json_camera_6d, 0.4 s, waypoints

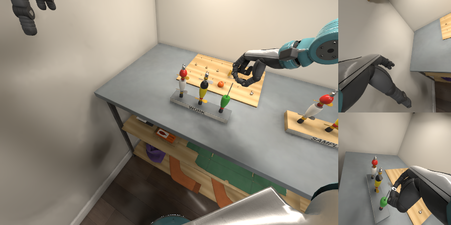R 219 -102 473, -38 62 69, -22 -78 58, 2, tips 18 34 106, 18 56 108, 6 45 63. L -224 -172 248, -14 64 75, 27 76 -59, 96, tips 15 12 123, 21 -106 124, 4 -106 125. Base. Head -19 50. Camera 1327, 0 -64 -77
{"right": {"position": [0.219, -0.102, 0.473], "rotation": [-0.900, -0.068, -0.431, -0.221, -0.781, 0.584], "gripper": 0.002, "thumb": [0.018, 0.034, 0.106], "index": [0.018, 0.056, 0.108], "middle": [0.006, 0.045, 0.063]}, "left": {"position": [-0.224, -0.172, 0.248], "rotation": [0.952, -0.121, 0.282, 0.272, 0.757, -0.594], "gripper": 0.096, "thumb": [0.015, 0.012, 0.123], "index": [0.021, -0.106, 0.124], "middle": [0.004, -0.106, 0.125]}, "base": [0.000, 0.000, 0.000], "head": [-0.333, 0.880]}

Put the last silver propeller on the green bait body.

{"right": {"position": [0.209, -0.099, 0.478], "rotation": [-0.921, -0.161, -0.354, -0.090, -0.797, 0.597], "gripper": 0.000, "thumb": [0.018, 0.038, 0.104], "index": [0.020, 0.050, 0.105], "middle": [0.006, 0.045, 0.063]}, "left": {"position": [-0.224, -0.172, 0.248], "rotation": [0.952, -0.125, 0.278, 0.273, 0.756, -0.595], "gripper": 0.096, "thumb": [0.015, 0.012, 0.123], "index": [0.021, -0.106, 0.124], "middle": [0.004, -0.106, 0.125]}, "base": [0.000, 0.000, 0.000], "head": [-0.330, 0.880]}
